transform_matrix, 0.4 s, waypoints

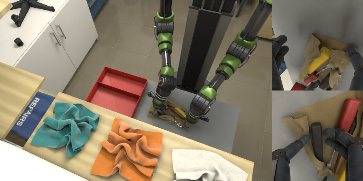R 478 -108 32, 0 0 -100, -97 26 0, 29, tips 0 -24 145, 12 22 146, -12 22 146. L 454 72 41, -37 -10 -92, 93 -4 -37, 118, tips 0 68 146, 12 -67 147, -12 -67 147. Base. Camera 951 33 1183, -42 -24 -88, -38 92 -8
right matrix: -0.255 -0.967 -0.003 0.478 -0.967 0.255 0.002 -0.108 -0.002 0.003 -1.000 0.032; gripper: 0.029; thumb: 0.000 -0.024 0.145; index: 0.012 0.022 0.146; middle: -0.012 0.022 0.146
left matrix: -0.001 0.930 -0.367 0.454 0.994 -0.038 -0.098 0.072 -0.105 -0.365 -0.925 0.041; gripper: 0.118; thumb: 0.000 0.068 0.146; index: 0.012 -0.067 0.147; middle: -0.012 -0.067 0.147
base: 0.000 0.000 0.000

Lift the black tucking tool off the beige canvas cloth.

right matrix: -0.255 -0.967 -0.002 0.478 -0.967 0.255 0.003 -0.107 -0.002 0.003 -1.000 0.024; thumb: 0.000 -0.024 0.146; index: 0.012 0.023 0.146; middle: -0.012 0.023 0.147
left matrix: -0.002 0.928 -0.372 0.454 0.994 -0.038 -0.098 0.072 -0.105 -0.370 -0.923 0.040; gripper: 0.119; thumb: 0.000 0.068 0.145; index: 0.012 -0.067 0.146
